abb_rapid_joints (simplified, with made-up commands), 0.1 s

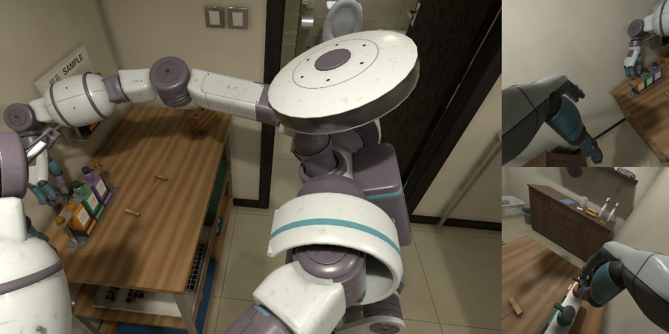R joints 122 10 -117 41 154 -81 -81, 861 4 1013, -17 -2 -98, -24 97 2, 14, tips 21 39 153, 33 76 155, 8 72 154. L joints 100 57 -30 121 73 -113 46, 608 307 1306, 0 0 -100, -100 0 0, 119, tips 21 14 152, 30 -130 154, 6 -130 154. Torso joints 454. Base. Camera 157 497 1761, 14 -70 -70, -98 -20 1
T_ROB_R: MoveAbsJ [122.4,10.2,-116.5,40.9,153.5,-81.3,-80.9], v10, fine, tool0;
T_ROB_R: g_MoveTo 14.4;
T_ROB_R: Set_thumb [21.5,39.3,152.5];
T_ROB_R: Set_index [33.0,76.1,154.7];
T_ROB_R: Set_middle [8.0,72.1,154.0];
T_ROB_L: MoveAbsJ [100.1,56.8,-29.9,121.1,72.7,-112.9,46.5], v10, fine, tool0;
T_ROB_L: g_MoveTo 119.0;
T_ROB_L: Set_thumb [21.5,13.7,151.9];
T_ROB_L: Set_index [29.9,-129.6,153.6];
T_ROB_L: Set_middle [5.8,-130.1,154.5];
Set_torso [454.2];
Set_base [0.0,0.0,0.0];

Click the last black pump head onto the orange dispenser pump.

T_ROB_R: MoveAbsJ [121.6,10.5,-114.8,41.0,151.6,-81.2,-80.5], v80, fine, tool0;
T_ROB_R: g_MoveTo 0.4;
T_ROB_R: Set_thumb [24.6,67.6,141.6];
T_ROB_R: Set_index [30.3,57.1,147.6];
T_ROB_R: Set_middle [8.0,60.6,148.5];
T_ROB_L: MoveAbsJ [100.3,56.7,-29.9,121.1,72.7,-113.0,46.5], v10, fine, tool0;
